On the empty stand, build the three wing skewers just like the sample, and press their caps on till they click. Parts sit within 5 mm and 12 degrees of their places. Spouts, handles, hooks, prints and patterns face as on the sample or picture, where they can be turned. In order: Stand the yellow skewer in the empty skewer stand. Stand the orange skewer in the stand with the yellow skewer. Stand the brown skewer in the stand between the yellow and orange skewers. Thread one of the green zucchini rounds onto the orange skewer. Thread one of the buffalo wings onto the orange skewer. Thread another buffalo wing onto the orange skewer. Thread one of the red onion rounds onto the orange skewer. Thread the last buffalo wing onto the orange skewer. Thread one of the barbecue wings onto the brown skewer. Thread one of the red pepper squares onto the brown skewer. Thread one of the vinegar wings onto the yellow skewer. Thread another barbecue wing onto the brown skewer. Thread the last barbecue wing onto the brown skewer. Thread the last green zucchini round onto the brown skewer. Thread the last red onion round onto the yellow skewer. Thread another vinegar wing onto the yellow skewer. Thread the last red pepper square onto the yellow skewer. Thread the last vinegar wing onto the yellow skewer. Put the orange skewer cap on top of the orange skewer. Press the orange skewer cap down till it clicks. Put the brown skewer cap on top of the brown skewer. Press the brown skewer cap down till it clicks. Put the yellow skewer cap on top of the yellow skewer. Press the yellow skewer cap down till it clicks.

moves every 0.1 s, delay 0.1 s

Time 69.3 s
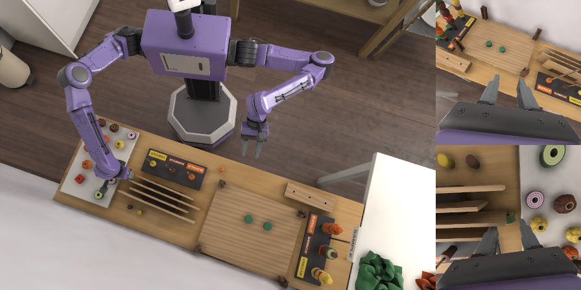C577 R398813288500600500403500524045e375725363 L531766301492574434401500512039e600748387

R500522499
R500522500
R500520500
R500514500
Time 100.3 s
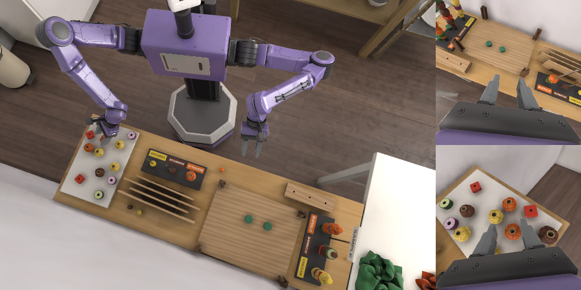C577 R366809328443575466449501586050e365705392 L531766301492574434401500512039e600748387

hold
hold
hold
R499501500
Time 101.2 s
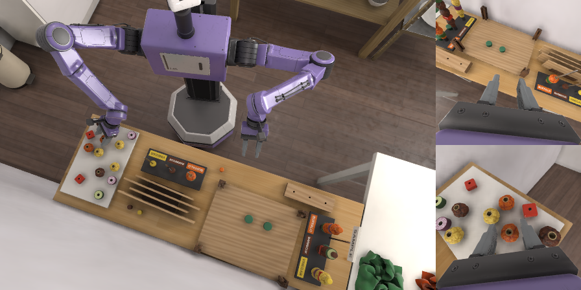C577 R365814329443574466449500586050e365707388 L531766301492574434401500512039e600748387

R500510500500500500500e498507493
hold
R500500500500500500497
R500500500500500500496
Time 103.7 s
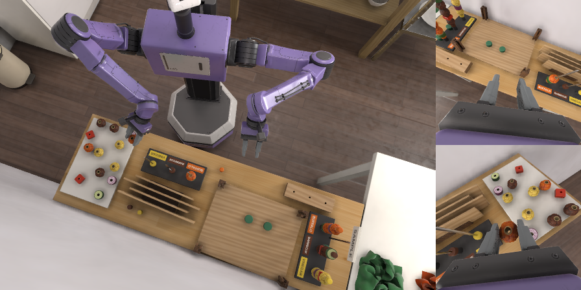C577 R410793321454574451427500568038e384696387 L531766301492574434401500512039e600748387

R567471474500486500500
R566471470500486499500
R564471468500486499500e525505482
R563471464500487499500e523509480
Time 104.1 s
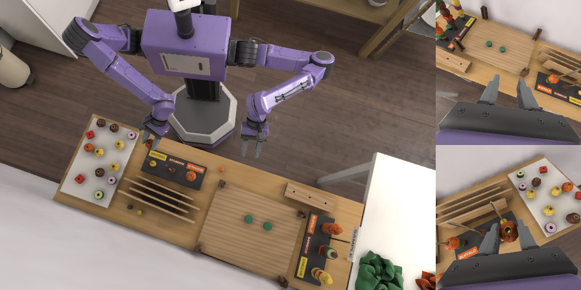C577 R431783313462574445418499557038e393696383 L531766301492574434401500512039e600748387

R561471462500487499500e523511478
R560471460500486499500e525513478
R560472459499486499500e527515477
R557477457499487500500e529519475
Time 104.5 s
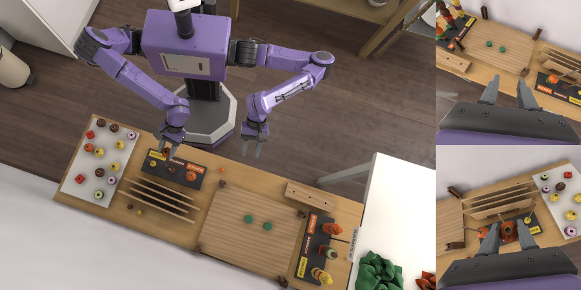C577 R451774302470575441410499544038e401698377 L531766301492574434401500512039e600748387

R553485456499489500500e530523473
R541496457499492500500
R530505461
R517508473
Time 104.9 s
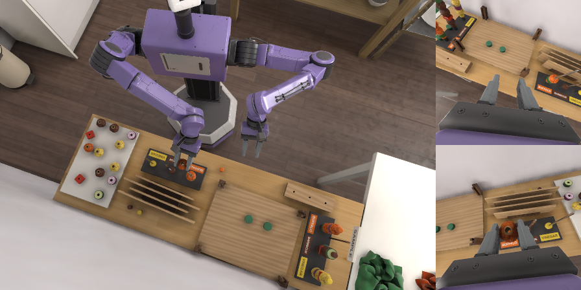C577 R467770289477575438406499534038e411705369 L531766301492574434401500512039e600748387

hold
R501502494
hold
hold
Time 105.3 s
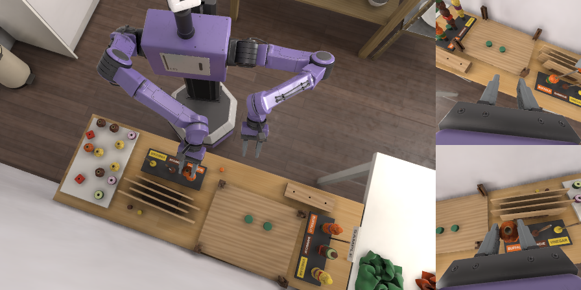C577 R470772284478574437405500533038e416709365 L531766301492574434401500512039e600748387

hold
hold
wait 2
R500505500
R500511500
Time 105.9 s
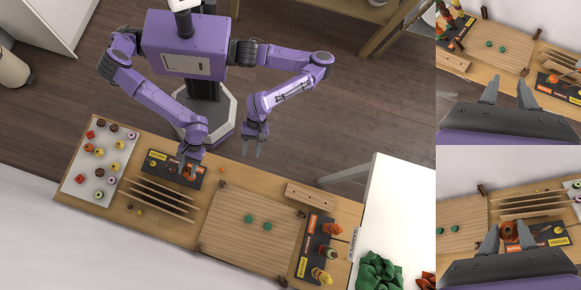C577 R470772284478574437406500533038e415709365 L531766301492574434401500512039e600748387

R500520500
R500527501
R500538501
R500549501e506517488
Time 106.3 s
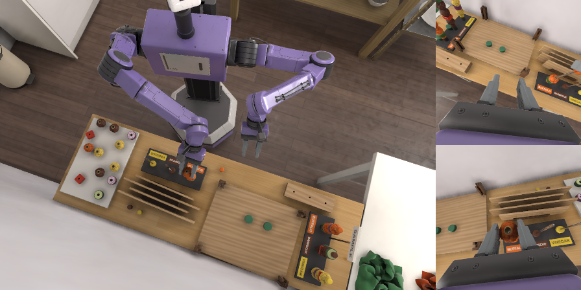C577 R470776284478574437406500533038e416710364 L531766301492574434401500512039e600748387

R500556500
R500555500
R500545500
R500533501
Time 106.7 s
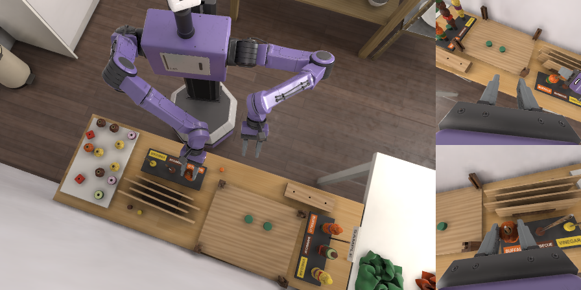C577 R470791284478574436406500533038e419715361 L531766301492574434401500512039e600748387

R500520501
hold
hold
hold
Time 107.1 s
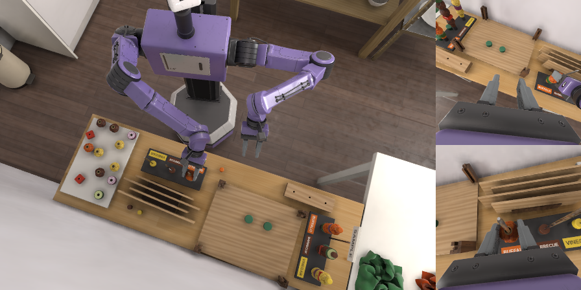C577 R470799284478574436406500533038e421718359 L531766301492574434401500512039e600748387

R500500500500500500500
hold
hold
hold
hold
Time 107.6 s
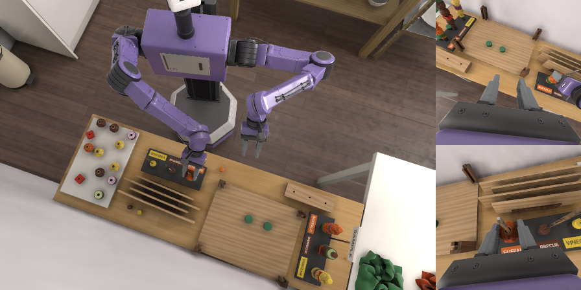C577 R470799284478574436406500533038e421718359 L531766301492574434401500512039e600748387

hold
hold
hold
R500500500500500500511
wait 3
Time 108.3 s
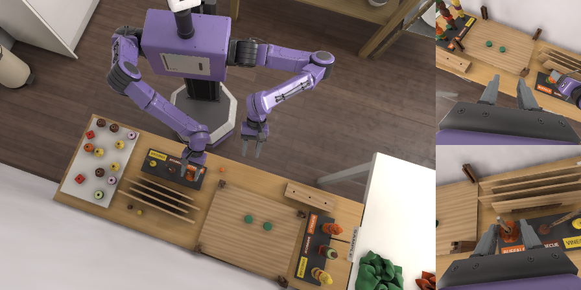C577 R470799284478574436406500533049e421718359 L531766301492574434401500512039e600748387

R500497501
R500489502501500500500
R501477504
R502459507
R502444509e488477515
